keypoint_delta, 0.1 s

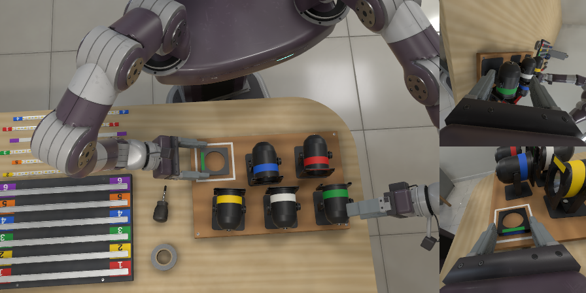R -33 1180 313, 87 49 6, 7 0 -100, 69. L 325 1105 176, -82 57 -6, -57 -82 -5, 74. Base. Camera 1203, 1 96 28, 100 -1 0

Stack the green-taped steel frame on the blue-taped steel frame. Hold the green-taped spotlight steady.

R500499500498501515500500485 L500500500500500500500500500 B500500500
